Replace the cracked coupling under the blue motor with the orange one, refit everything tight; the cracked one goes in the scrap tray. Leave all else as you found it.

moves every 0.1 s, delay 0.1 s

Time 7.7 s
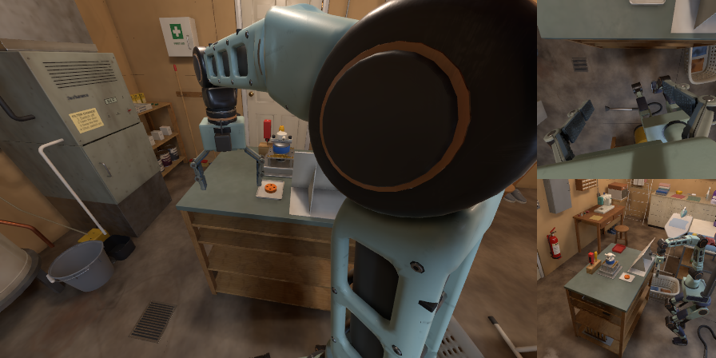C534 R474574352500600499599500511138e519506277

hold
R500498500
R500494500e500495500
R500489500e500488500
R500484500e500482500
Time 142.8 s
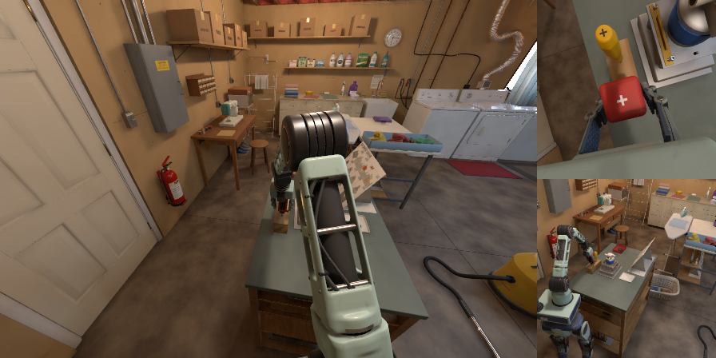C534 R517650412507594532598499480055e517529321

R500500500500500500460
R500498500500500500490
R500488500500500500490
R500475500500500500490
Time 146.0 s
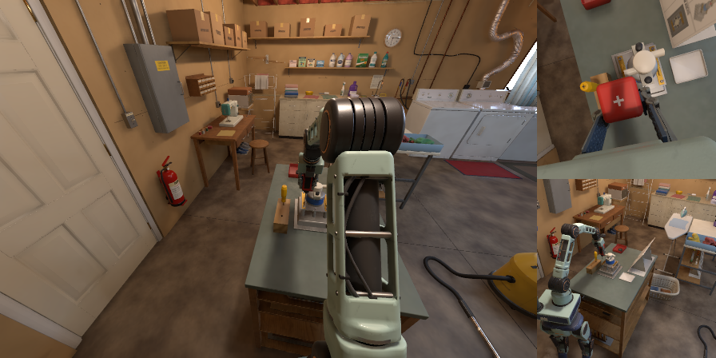C534 R544622419509594534598498481041e530522315

R500511500
R500511499
R501509500
hold
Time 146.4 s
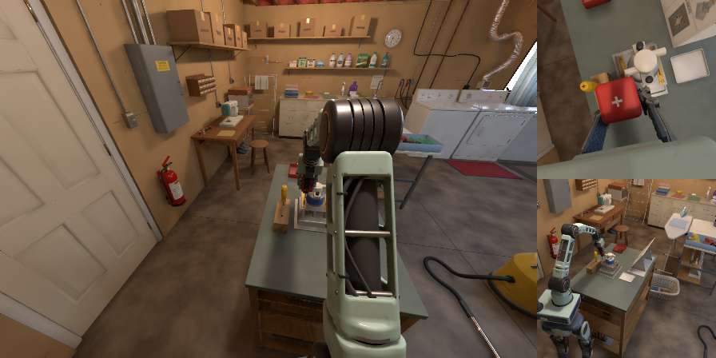C534 R544623419508594534598498481041e530523316

hold
hold
hold
hold
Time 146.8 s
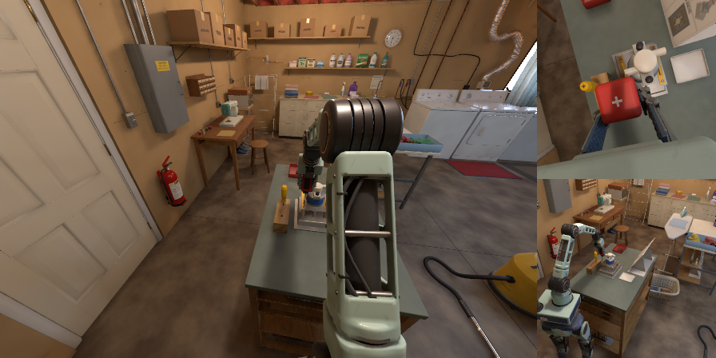C534 R544623419508594534598498481041e530523316

hold
hold
R501509500
hold
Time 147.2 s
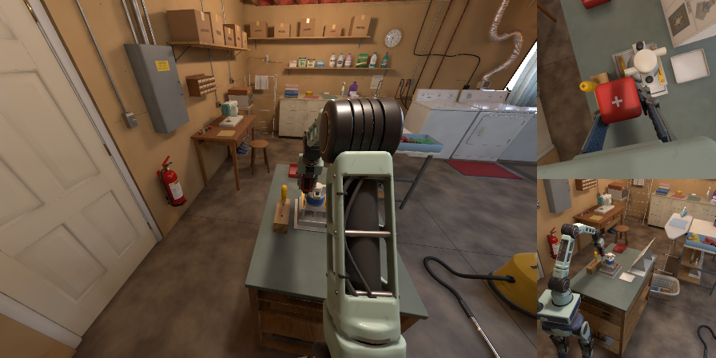C534 R544624419508594534598498481041e530523316

hold
hold
R501509500
hold
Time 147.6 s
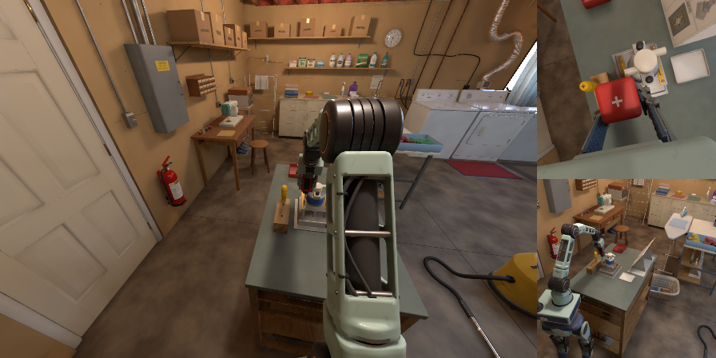C534 R544624419508594534598498481041e530523316

R501509500
hold
R501509500
R501510500
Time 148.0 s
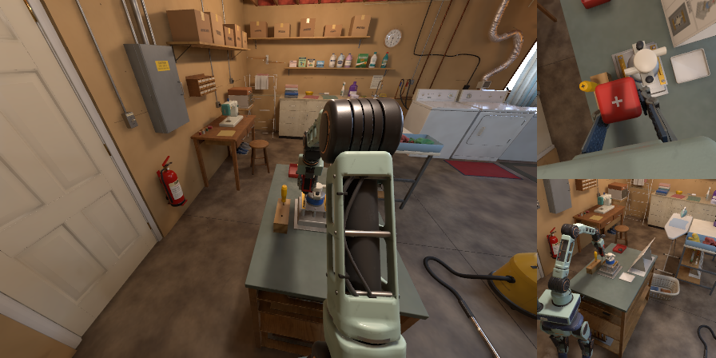C534 R544624419508594534598498481041e530523316

hold
hold
hold
R501510500
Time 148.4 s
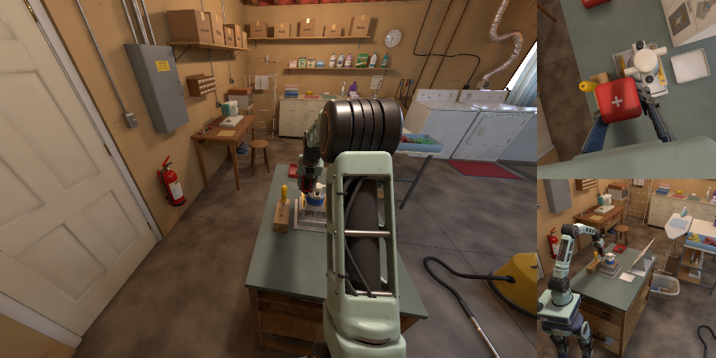C534 R544624419508594534598498481041e530523316

hold
R501510500
hold
hold
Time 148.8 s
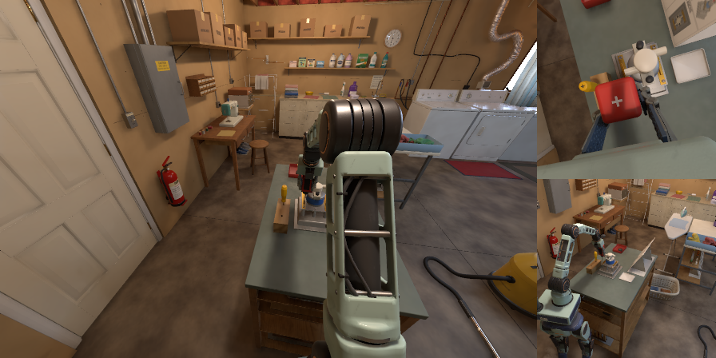C534 R544625419508594534598498481041e530523316

hold
hold
hold
hold
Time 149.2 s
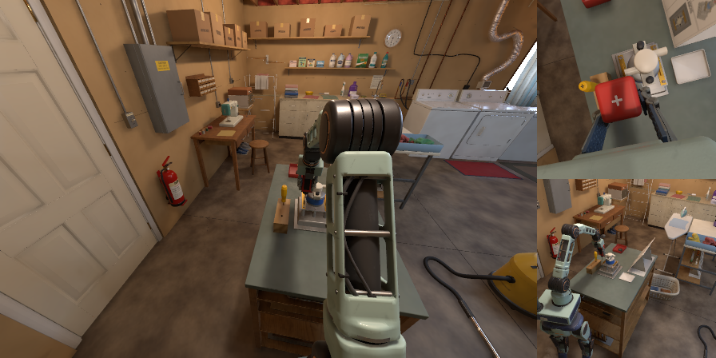C534 R544625419508594534598498482041e530523316

hold
hold
hold
R501505498
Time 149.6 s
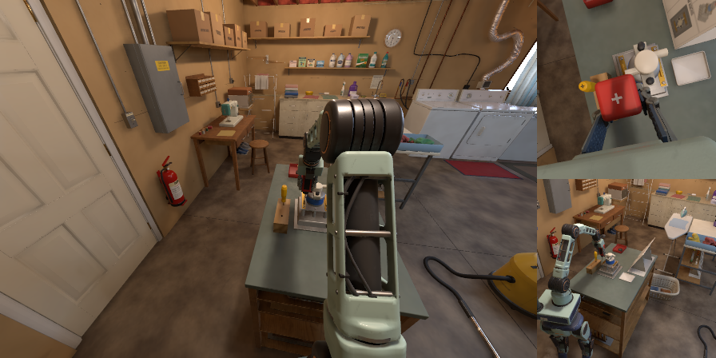C534 R544625419508593535598498483041e531523316

R501501498
R501497498498501500500
R501492498498499500500
R502483497499499500500
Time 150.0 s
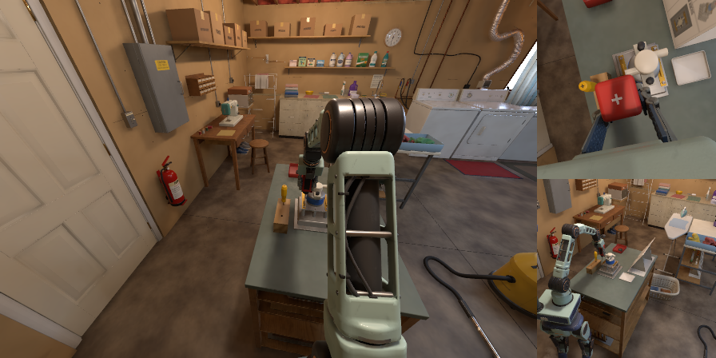C534 R544625418508594534599498483041e531522315

R505475495
R515482487500501501500
R528492480500502501500
R540496481500502501500
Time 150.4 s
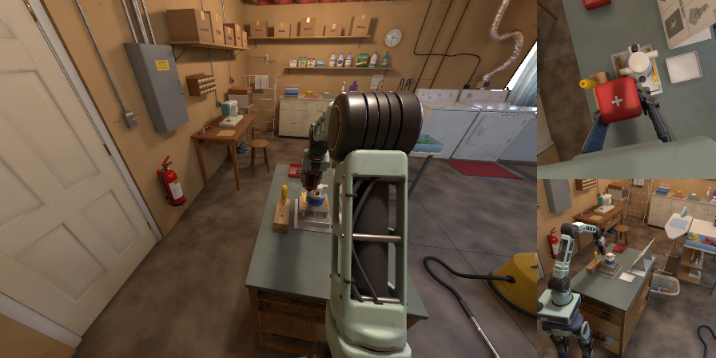C534 R549618414507594533598498483041e532520311

R544497489500502501500
R542500501
R538503509500501500500
R526506509
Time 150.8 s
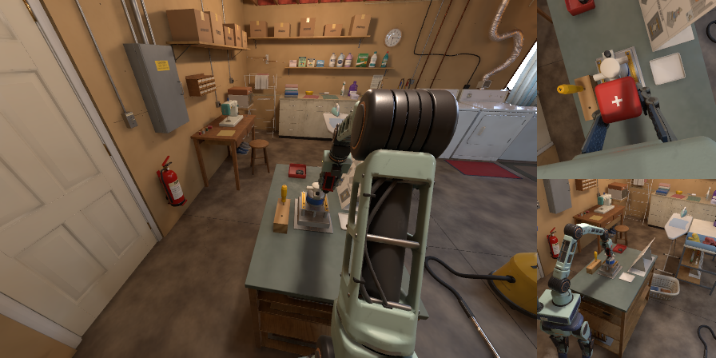C534 R567617412507594533598500481041e539519309

R514508506
R505505502
hold
R500499499
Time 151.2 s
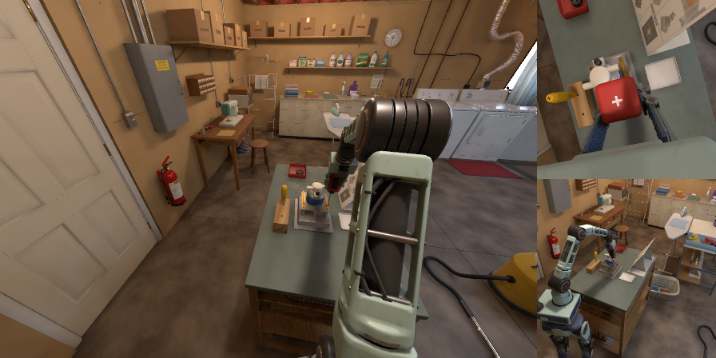C534 R573620414507594533598500480041e543522312

hold
hold
R499502499501500500500
R499505499
R500506499
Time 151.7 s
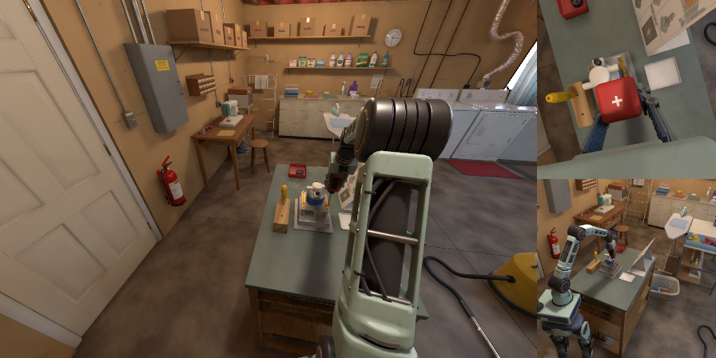C534 R573621414507594534598500480041e543522312

R500505499
R500504500
R500503501
R500506500
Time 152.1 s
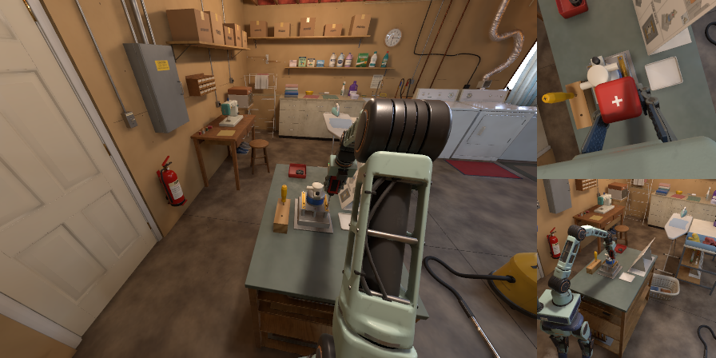C534 R573623414507594534598500480041e543522313

R500509500
hold
R500509500
hold
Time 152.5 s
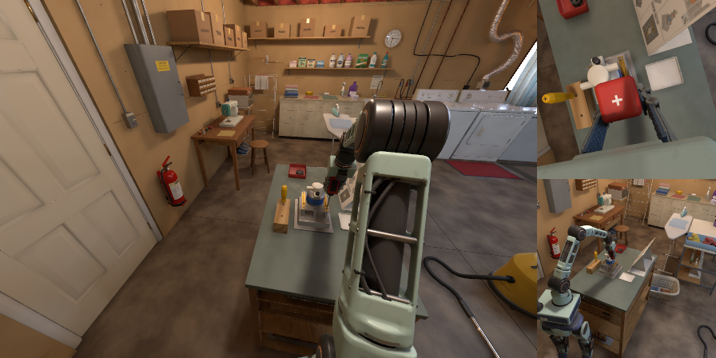C534 R573623414507593535598500480041e544523314

hold
hold
hold
hold
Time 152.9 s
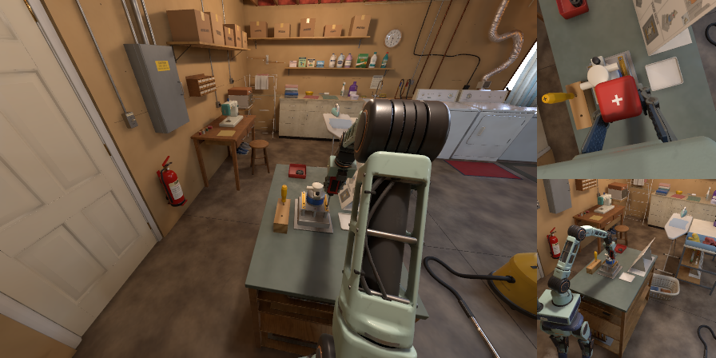C534 R573624414507593535598500480041e544523314

hold
hold
R500509500
hold
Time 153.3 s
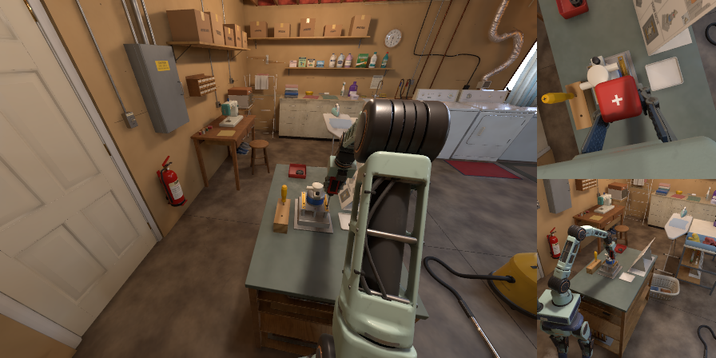C534 R573624414507593535598500480041e544523314

hold
R500509500
hold
R500509499
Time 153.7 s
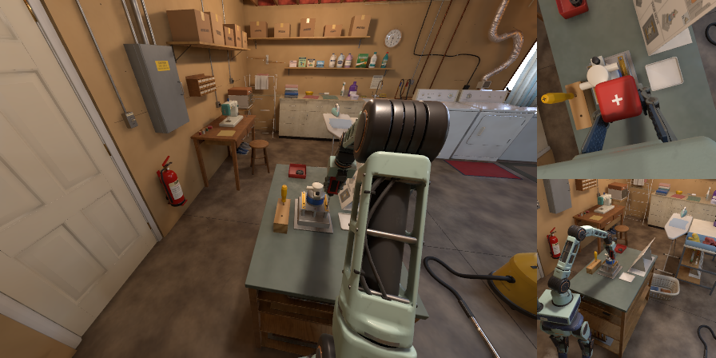C534 R573624414507593535598500480041e544523314

hold
R500510499
hold
R500510500
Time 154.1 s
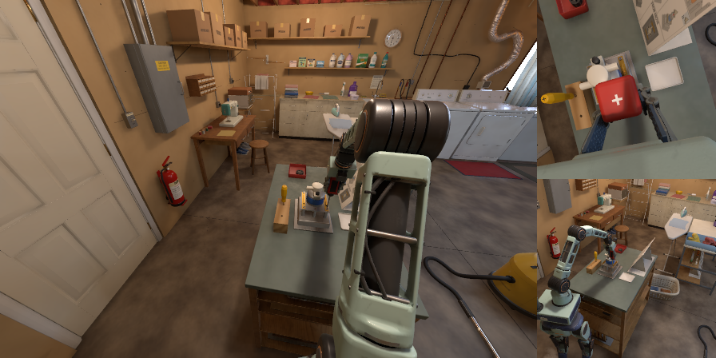C534 R573624414507593535598500480041e544523314

hold
hold
R500510500
hold
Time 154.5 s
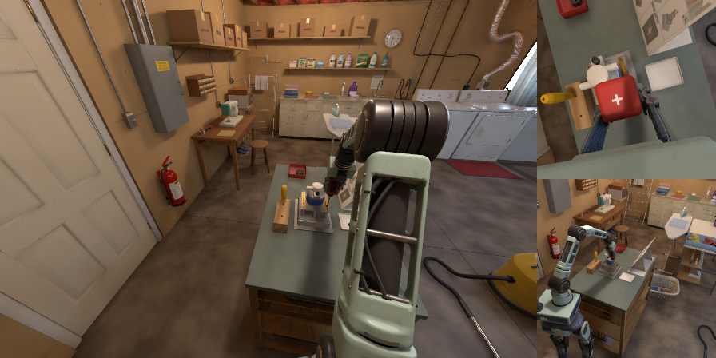C534 R573624414507593535598500480041e544523314

R500510499
R500510499
hold
hold
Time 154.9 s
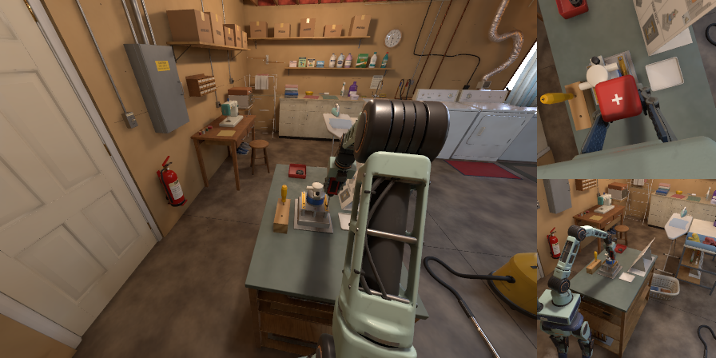C534 R573625414507593535598500480041e544523314

hold
hold
hold
hold
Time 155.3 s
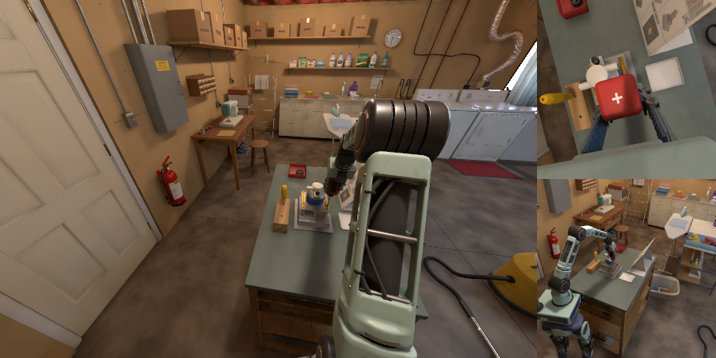C534 R573625414507593536598500481041e544523314

hold
hold
hold
hold
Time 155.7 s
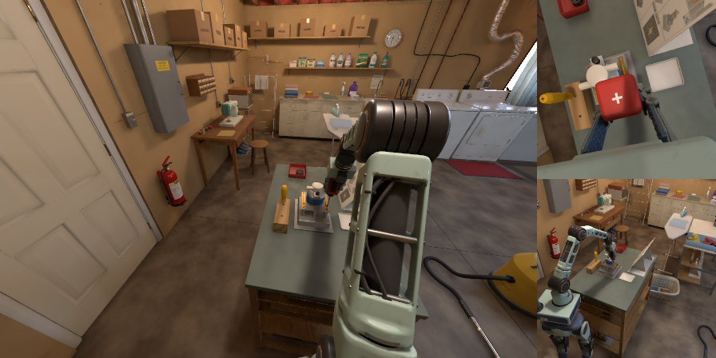C534 R573625414507593536598500481041e544523314

hold
hold
hold
hold
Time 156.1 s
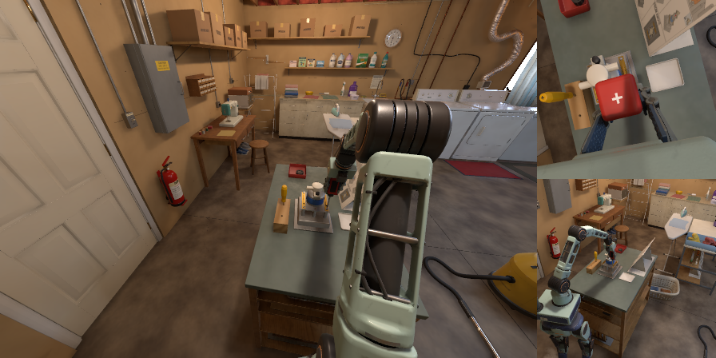C534 R573625414507593536598500482041e544523314

R500505499
R500501499
R500497499499500500500
R500492499499498500500
R501483500
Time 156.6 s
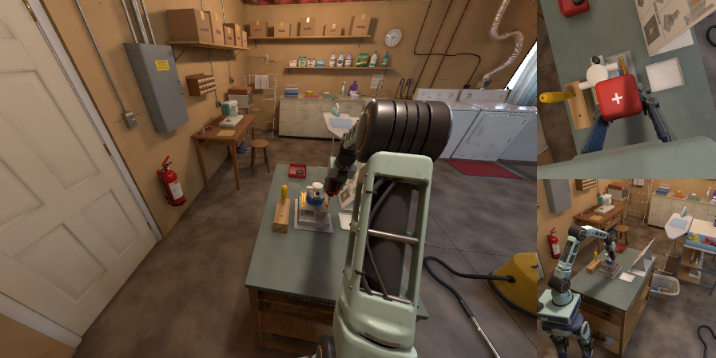C534 R573625414507593535598500483041e544523313

R503477503
R512483516500501500500
R521492529499502500500
R520499539499503501500
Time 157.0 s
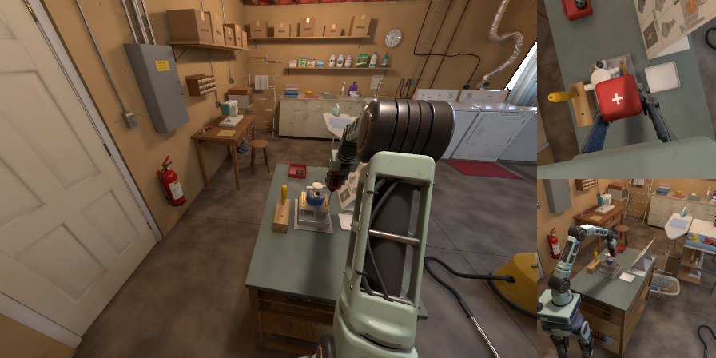C534 R575618417506594535599499483041e545523314

R512500544
R499499543502501499500
R490500538
R490504527
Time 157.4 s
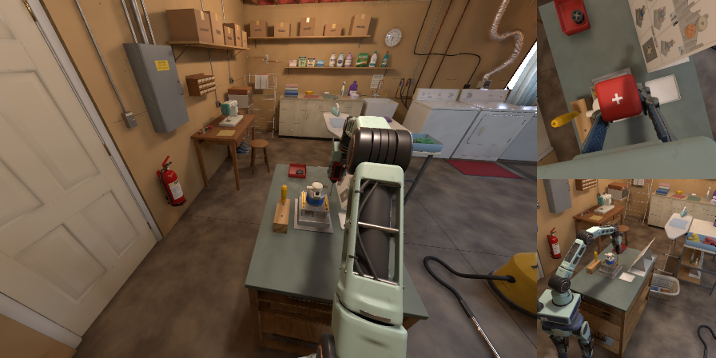C534 R580618434506594532598500480041e549539329

R494508514
R498505505501500500500
hold
hold
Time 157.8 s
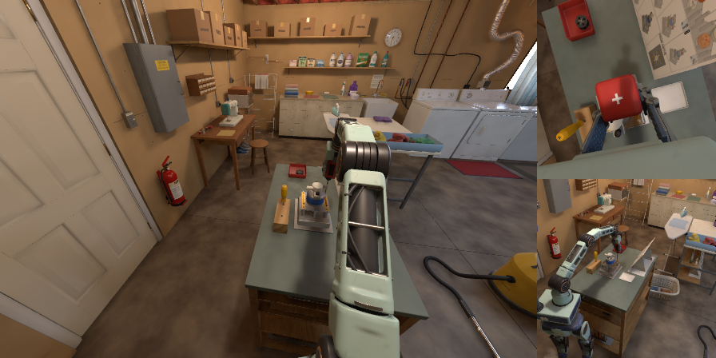C534 R577621442507594533598499480041e548547335

hold
R500501500501500500500
R500504500502500500500
R500506499
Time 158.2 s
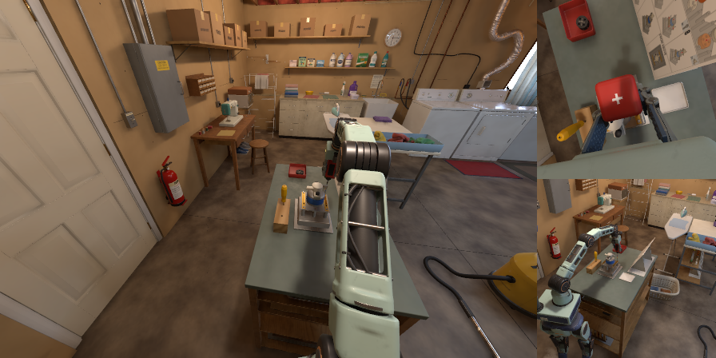C534 R577621442507594534598500480041e548547335

R500506499
R500507500
R500508500
R500508500
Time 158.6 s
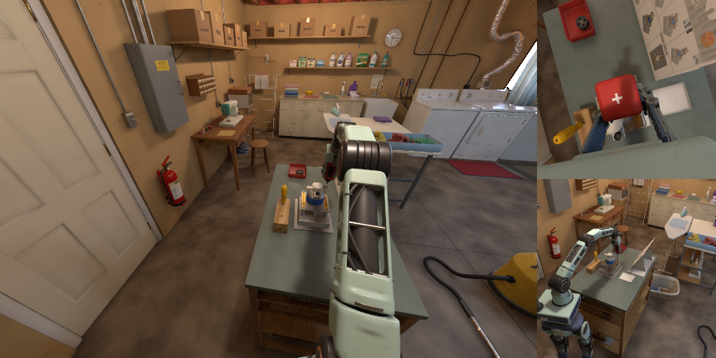C534 R577624443507593535598500480041e548546334

hold
hold
hold
hold
